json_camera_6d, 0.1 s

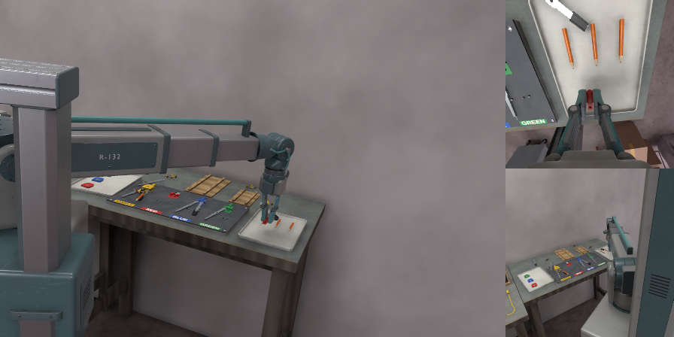R 47 149 1340, -13 94 31, 91 23 -34, 10. Base. Camera 607, 13 -94 -31
{"arm": {"position": [0.047, 0.149, 1.340], "rotation": [0.397, -0.239, 0.886, 0.909, 0.235, -0.344], "gripper": 0.010}, "base": [0.000, 0.000, 0.000]}

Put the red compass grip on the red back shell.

{"arm": {"position": [-0.008, 0.131, 1.372], "rotation": [0.383, -0.243, 0.891, 0.915, 0.236, -0.329], "gripper": 0.008}, "base": [0.000, 0.000, 0.000]}
